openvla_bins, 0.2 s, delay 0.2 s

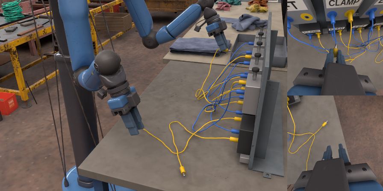R -23 103 915, 37 89 27, -45 43 -79, 24. L 379 -227 1382, 41 91 11, -64 37 -68, 13. Base. Camera 681, -4 -89 -46

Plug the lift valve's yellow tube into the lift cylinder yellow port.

128 128 128 128 128 128 66 152 125 137 128 110 119 1 128 128 128
